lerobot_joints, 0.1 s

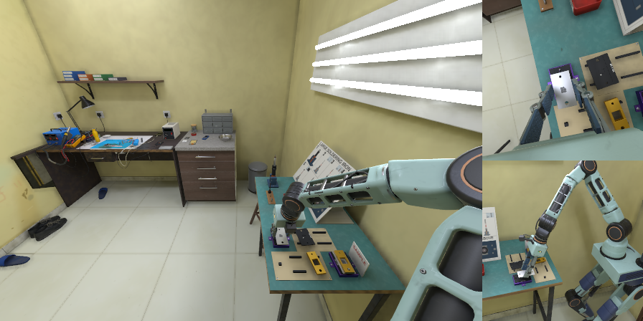R joints 59 40 68 124 -73 38 -124, 520 -30 865, 36 -1 -93, 1 -100 1, 45. Torso joints 286. Base. Camera 12 135 1452, 89 0 -45, 0 -100 0
{"j1.pos": 59.1, "j2.pos": 40.3, "j3.pos": 68.2, "j4.pos": 123.6, "j5.pos": -72.8, "j6.pos": 37.6, "j7.pos": -124.2, "grip.pos": 33, "t1.pos": 285.9, "forward.pos": 0.0, "left.pos": 0.0, "turn_left.pos": 0.0}

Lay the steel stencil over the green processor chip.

{"j1.pos": 58.8, "j2.pos": 40.5, "j3.pos": 67.7, "j4.pos": 123.3, "j5.pos": -73.4, "j6.pos": 37.3, "j7.pos": -124.0, "grip.pos": 29, "t1.pos": 285.9, "forward.pos": 0.0, "left.pos": -0.2, "turn_left.pos": 0.0}
